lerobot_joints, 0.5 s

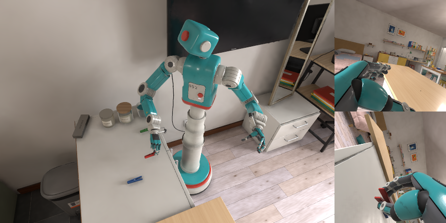R joints 29 40 -51 98 9 -22 17, 407 -85 51, 55 6 -83, 60 67 44, 11, tips 7 19 82, 16 40 83, 4 41 82, -7 29 37, -15 27 34. L joints -27 27 41 128 60 -21 52, 308 312 216, 85 -48 -23, -53 -79 -30, 63, tips 10 8 81, 14 -69 82, 3 -70 83, -8 -70 80, -19 -69 68. Torso joints 376. Camera 906 210 899, -65 -30 -70, -41 91 -1
{"right_j1.pos": 29.4, "right_j2.pos": 40.1, "right_j3.pos": -51.3, "right_j4.pos": 97.8, "right_j5.pos": 9.2, "right_j6.pos": -22.2, "right_j7.pos": 17.1, "right_grip.pos": 18, "right_thumb_x.pos": 7.3, "right_thumb_y.pos": 19.4, "right_thumb_z.pos": 82.0, "right_index_x.pos": 15.9, "right_index_y.pos": 39.7, "right_index_z.pos": 83.0, "right_middle_x.pos": 4.3, "right_middle_y.pos": 41.1, "right_middle_z.pos": 82.4, "right_ring_x.pos": -6.6, "right_ring_y.pos": 28.8, "right_ring_z.pos": 36.7, "right_little_x.pos": -14.7, "right_little_y.pos": 27.1, "right_little_z.pos": 33.9, "left_j1.pos": -27.3, "left_j2.pos": 27.1, "left_j3.pos": 41.3, "left_j4.pos": 127.7, "left_j5.pos": 59.8, "left_j6.pos": -21.5, "left_j7.pos": 52.0, "left_grip.pos": 100, "left_thumb_x.pos": 9.9, "left_thumb_y.pos": 7.6, "left_thumb_z.pos": 81.4, "left_index_x.pos": 13.9, "left_index_y.pos": -69.4, "left_index_z.pos": 82.1, "left_middle_x.pos": 2.6, "left_middle_y.pos": -69.7, "left_middle_z.pos": 82.7, "left_ring_x.pos": -8.3, "left_ring_y.pos": -70.2, "left_ring_z.pos": 80.2, "left_little_x.pos": -18.6, "left_little_y.pos": -68.6, "left_little_z.pos": 67.6, "t1.pos": 376.2}

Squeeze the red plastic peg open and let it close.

{"right_j1.pos": 47.5, "right_j2.pos": 39.2, "right_j3.pos": -65.2, "right_j4.pos": 93.3, "right_j5.pos": 34.8, "right_j6.pos": -41.3, "right_j7.pos": 10.3, "right_grip.pos": 0, "right_thumb_x.pos": 10.6, "right_thumb_y.pos": 27.6, "right_thumb_z.pos": 80.1, "right_index_x.pos": 15.0, "right_index_y.pos": 35.8, "right_index_z.pos": 82.0, "right_middle_x.pos": 4.3, "right_middle_y.pos": 36.5, "right_middle_z.pos": 80.9, "right_ring_x.pos": -6.6, "right_ring_y.pos": 27.8, "right_ring_z.pos": 37.7, "right_little_x.pos": -13.9, "right_little_y.pos": 27.1, "right_little_z.pos": 34.7, "left_j1.pos": -27.4, "left_j2.pos": 27.1, "left_j3.pos": 41.3, "left_j4.pos": 127.8, "left_j5.pos": 59.8, "left_j6.pos": -21.4, "left_j7.pos": 52.0, "left_grip.pos": 100, "left_thumb_x.pos": 9.9, "left_thumb_y.pos": 7.6, "left_thumb_z.pos": 81.4, "left_index_x.pos": 13.9, "left_index_y.pos": -69.4, "left_index_z.pos": 82.1, "left_middle_x.pos": 2.6, "left_middle_y.pos": -69.7, "left_middle_z.pos": 82.7, "left_ring_x.pos": -8.3, "left_ring_y.pos": -70.2, "left_ring_z.pos": 80.2, "left_little_x.pos": -18.6, "left_little_y.pos": -68.6, "left_little_z.pos": 67.6, "t1.pos": 376.2}
